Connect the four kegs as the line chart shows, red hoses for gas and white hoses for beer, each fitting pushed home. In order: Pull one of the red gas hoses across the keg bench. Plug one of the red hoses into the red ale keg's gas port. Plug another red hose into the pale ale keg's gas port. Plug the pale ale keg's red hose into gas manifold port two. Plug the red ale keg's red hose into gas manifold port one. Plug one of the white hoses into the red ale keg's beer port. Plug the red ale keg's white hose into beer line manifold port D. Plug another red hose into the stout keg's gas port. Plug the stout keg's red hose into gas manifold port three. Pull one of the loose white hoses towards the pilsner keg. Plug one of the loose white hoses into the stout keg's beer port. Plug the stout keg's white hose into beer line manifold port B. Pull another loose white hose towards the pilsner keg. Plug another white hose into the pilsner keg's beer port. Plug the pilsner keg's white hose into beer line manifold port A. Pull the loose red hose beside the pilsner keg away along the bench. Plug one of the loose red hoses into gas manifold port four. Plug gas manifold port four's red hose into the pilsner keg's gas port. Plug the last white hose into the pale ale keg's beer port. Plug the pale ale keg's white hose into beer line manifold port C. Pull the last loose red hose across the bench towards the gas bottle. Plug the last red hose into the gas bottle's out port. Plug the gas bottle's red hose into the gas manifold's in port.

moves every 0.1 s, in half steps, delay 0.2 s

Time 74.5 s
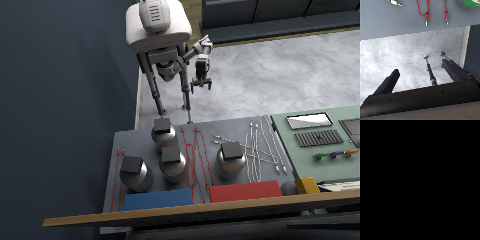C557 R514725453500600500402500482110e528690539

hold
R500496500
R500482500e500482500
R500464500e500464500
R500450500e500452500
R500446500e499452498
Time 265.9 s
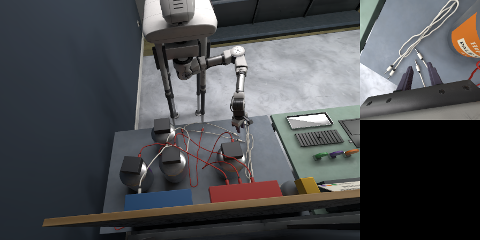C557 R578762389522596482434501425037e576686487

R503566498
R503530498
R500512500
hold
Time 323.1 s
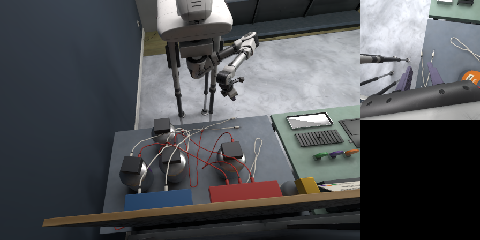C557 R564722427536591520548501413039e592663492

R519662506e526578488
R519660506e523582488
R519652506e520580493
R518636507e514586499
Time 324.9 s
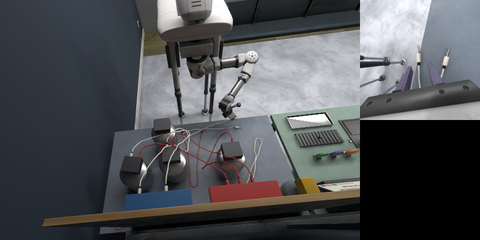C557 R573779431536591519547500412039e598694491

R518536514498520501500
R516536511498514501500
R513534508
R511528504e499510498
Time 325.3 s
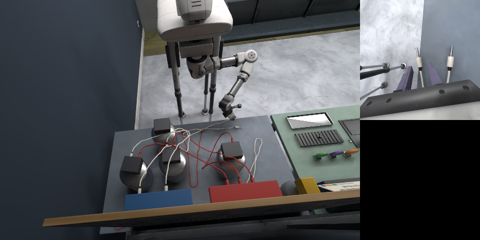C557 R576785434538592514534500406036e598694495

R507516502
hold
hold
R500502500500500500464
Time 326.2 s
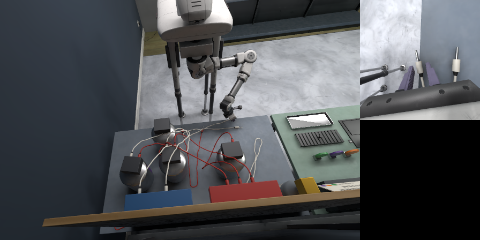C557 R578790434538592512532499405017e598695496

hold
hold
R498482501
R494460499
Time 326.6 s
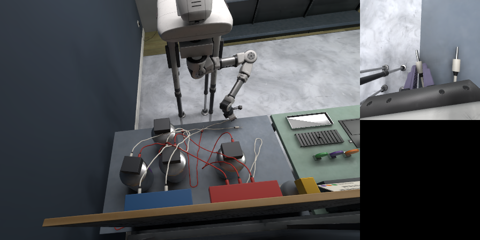C557 R578790434538591513532500405015e598695495

R491438494e499458506
R488426487498504501500e496450501
R477416472498510504500e496448491
R465414454499516506500
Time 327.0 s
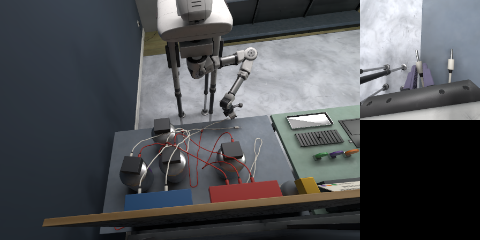C557 R576779433538592513531500405015e597688496

R452416433499522508500
R443420418498528511500
R436422411498532511500e504470425
R432424413498534511500e500468423
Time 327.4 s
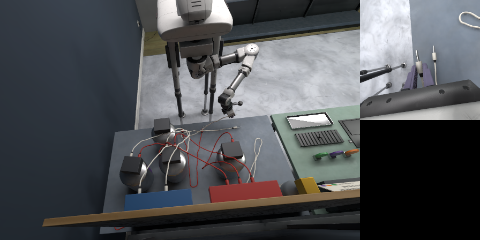C557 R567762421534594506517500401015e597681488

R424426419498536511500
R415428426500538513500
R404432435500540510500
R397436442502542509500e482478406
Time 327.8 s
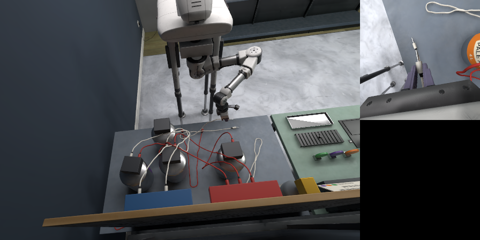C557 R552746405527596498492500400015e597676472

R391440452500542507500e471474402
R386444458500542507500e467476402
R380450467502544506500e464480402
R378454474502544506500e453480400
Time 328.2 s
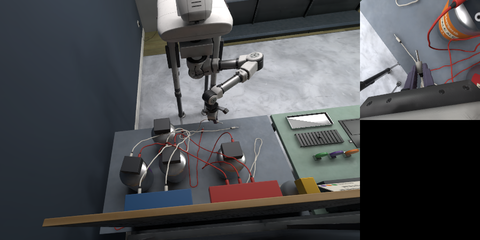C557 R530734395521597492463500407015e591671452

R375460486502546503500e447480402
R374468499500546500500e436476405
R373480518497546500500e430478410
R375490534496544498500e424478415
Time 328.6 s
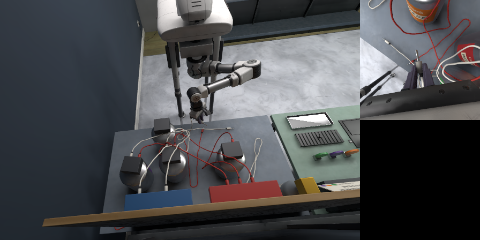C557 R505725391516598487436500423015e580666431

R380502550495544496500e418504407
R384510562492542496500e406514405
R389518568491540494500
R393518570489538496500
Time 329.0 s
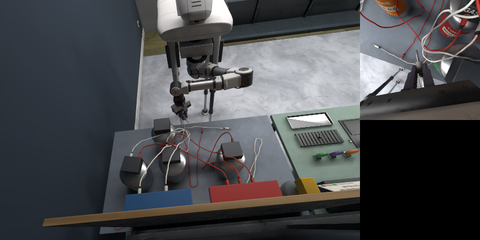C557 R480725401514597478415500447015e563665413

R392520573489538496500e365500426
R392520573488538497500e347512432
R392522573488538497500
R398522567489536498500
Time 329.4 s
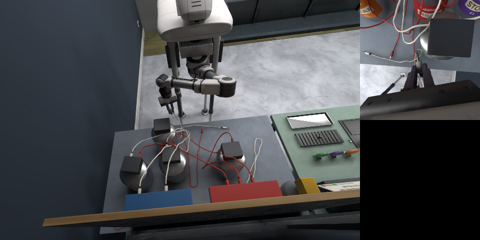C557 R456730417509593466403500474015e535664398

R424528532492528499500
R455534494496516501500
R484532469
R498522467501502502500
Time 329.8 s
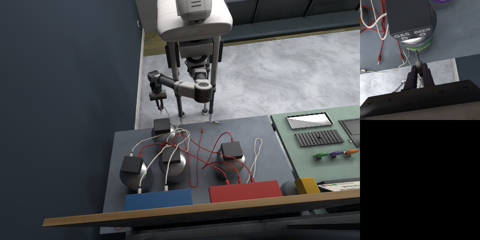C557 R443735423504591459400500490015e512664394

R502510479
hold
hold
hold
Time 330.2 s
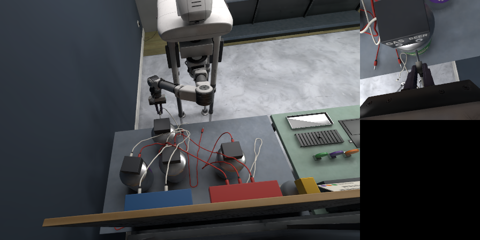C557 R443738418503592460400500491015e515666393

hold
hold
hold
hold
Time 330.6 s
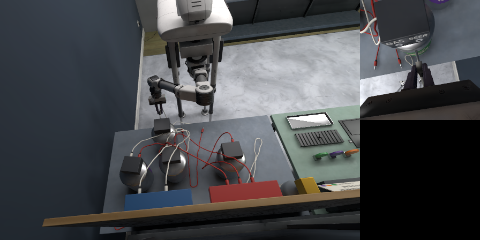C557 R443738418503592460400500491015e515666393

hold
hold
hold
hold
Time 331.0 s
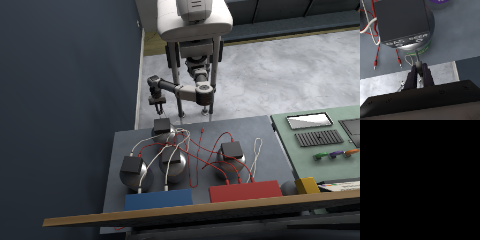C557 R443738418503592460400500491015e515666393

hold
hold
R493500490498504501500
R485498484497506500500
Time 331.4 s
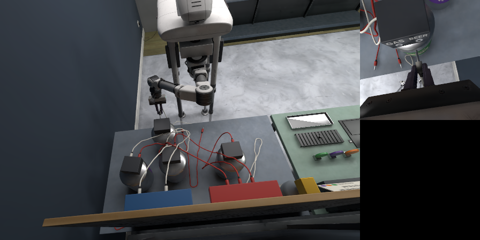C557 R443738418503592460400500491015e515666393

R487498482
R494498485
R499498486
R499500486
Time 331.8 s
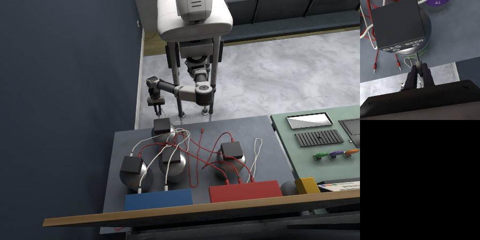C557 R440738415503591459400500494015e515666393

R499500486e508498501
R500500487e510494503
hold
R500500497
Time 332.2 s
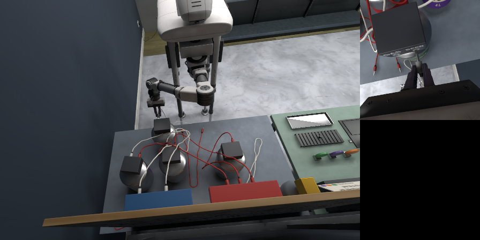C557 R440737412503591459400500494015e517666393

hold
hold
hold
hold
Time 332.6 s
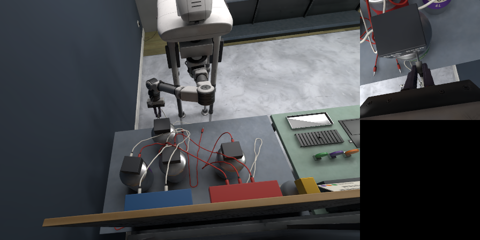C557 R440738412502591459400500494015e517666393

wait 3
R501500492
R502500483
R501500472
R502500466
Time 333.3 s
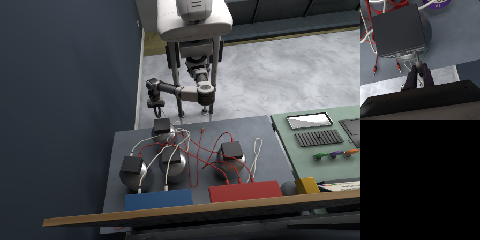C557 R440738411502591459400500494015e518666393

R502500463
R502500469
hold
R503504480
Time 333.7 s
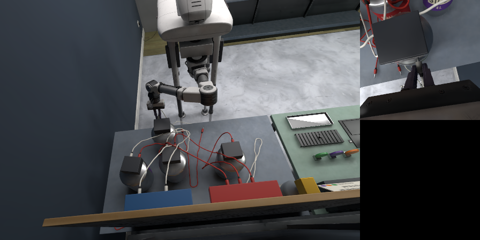C557 R441737407502592461400500494015e521668393

hold
hold
hold
R504504482
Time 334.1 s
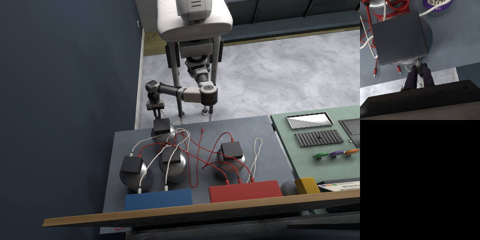C557 R440737407502592461400500494015e521668393

R503504488
R505504494
R505504494
hold
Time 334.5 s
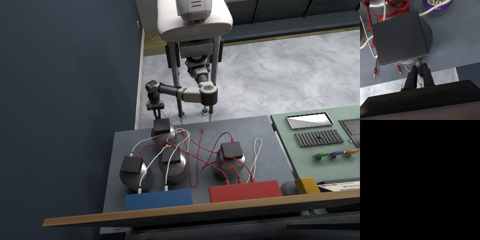C557 R440737407502592460400499494015e520668393

hold
R502500496497498500500
R499500498499496498500
R500500500499496498500
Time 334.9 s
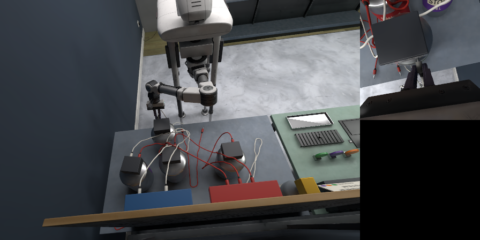C557 R440737407502592460400499494015e520668393

R500500497
R502500486
R502500476e510494503
R503500470
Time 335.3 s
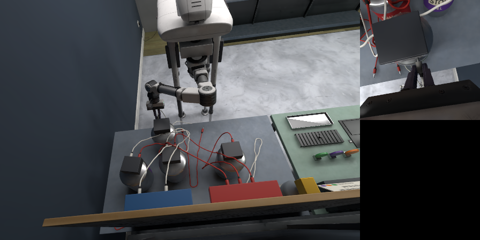C557 R440738408503592460400500492015e519668393

R503500470
hold
hold
hold
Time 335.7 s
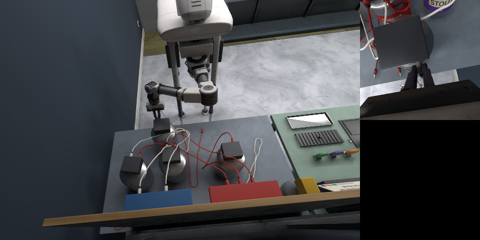C557 R440737405503592461400500492015e521667393

R501500492496498501515
R501502494
hold
hold
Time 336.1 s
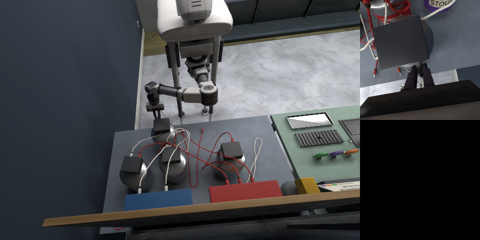C557 R440737405503592461400499492015e520667393

hold
hold
hold
hold
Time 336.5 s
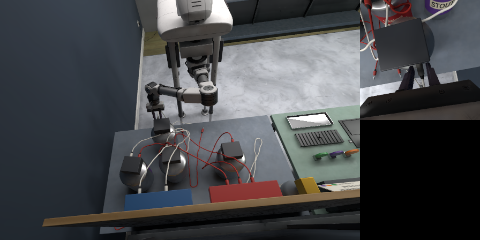C557 R440738404503591459400499491030e520667393

R500496503
R499480516500500497500
R497464532
R494460562
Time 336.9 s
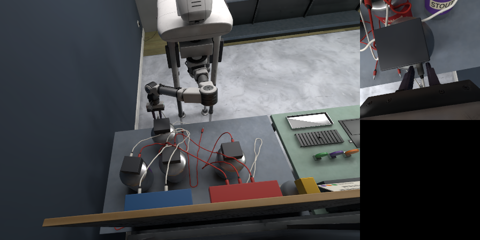C557 R440737404503591459400499491030e520666393

R491468582e455472506
R492482576e450476507
R495494556e459484506
R497500530
